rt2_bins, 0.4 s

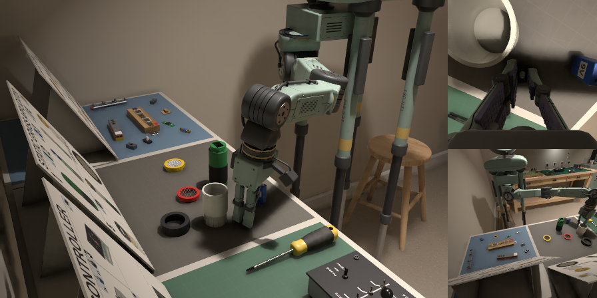R 635 540 873, 9 -11 -99, -80 -60 -1, 15. Camera 939 1224 1404, -31 -83 -45, -94 35 0

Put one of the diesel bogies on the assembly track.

0 128 129 133 128 128 128 255
